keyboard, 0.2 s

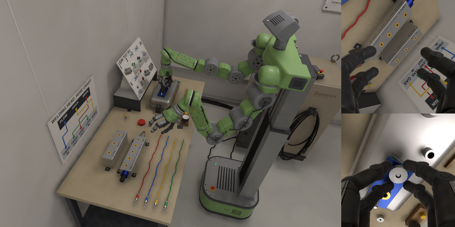R 26 1002 1454, 0 100 0, 95 0 33, 14, tips 18 -15 146, 18 15 147, -18 15 147, -18 -15 147. L -10 885 882, -64 76 -10, -64 -60 -49, 64, tips 18 40 147, 18 -40 147, -18 -39 146, -18 39 146. Base. Camera 1136, 5 66 75, 100 -7 0

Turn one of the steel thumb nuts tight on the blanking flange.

R> w1 q25
